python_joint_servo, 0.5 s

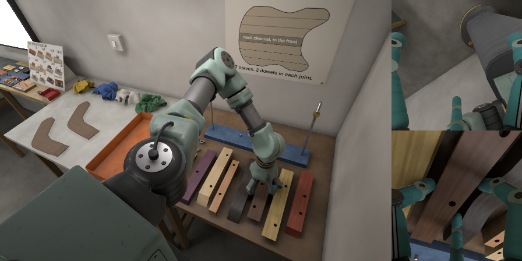R joints 98 69 132 114 99 52 -35, -36 -558 31, 0 0 -100, 99 16 0, 68, tips 0 -42 147, 36 21 146, -36 21 146. L joints 129 40 -82 112 -100 136 -61, 340 176 532, 0 0 -100, 0 -100 0, 142, tips 0 82 147, 71 -41 147, -71 -41 147. Torso joints 474. Base. Camera -165 -105 787, 49 -52 -70, -80 -59 -11
right.servo_j([1.714, 1.212, 2.305, 1.990, 1.728, 0.901, -0.611])
right.gripper.move(0.068)
right.move_thumb(0.000, -0.042, 0.147)
right.move_index(0.036, 0.021, 0.146)
right.move_middle(-0.036, 0.021, 0.146)
left.servo_j([2.246, 0.704, -1.433, 1.951, -1.747, 2.382, -1.069])
left.gripper.move(0.142)
left.move_thumb(0.000, 0.082, 0.147)
left.move_index(0.071, -0.041, 0.147)
left.move_middle(-0.071, -0.041, 0.147)
torso.move(0.474)
base.move(0.000, 0.000, 0.000)

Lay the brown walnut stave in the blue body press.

right.servo_j([1.712, 1.216, 2.311, 1.986, 1.731, 0.896, -0.612])
right.gripper.move(0.032)
right.move_thumb(0.000, -0.026, 0.144)
right.move_index(0.018, 0.010, 0.142)
right.move_middle(-0.018, 0.010, 0.142)
